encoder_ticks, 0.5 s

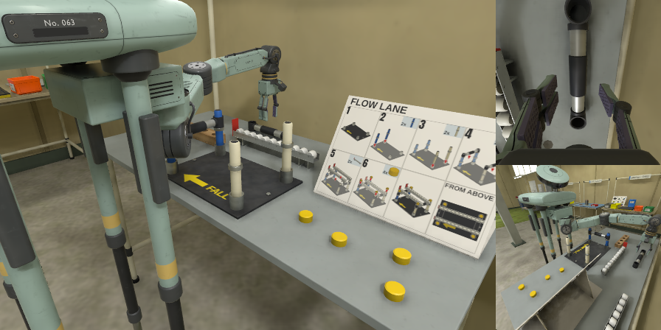R joints -44 102 92 50 -101 -96 -94, 863 214 94, 0 0 -100, 100 -5 0, 60. Torso joints 602. Base. Camera -173 -673 485, 65 64 -42, 70 -72 -2
1549,3211,3100,2616,901,954,982,60,602,0,0,2048

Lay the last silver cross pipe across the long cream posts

1540,3196,3101,2636,913,970,973,60,602,0,0,2048
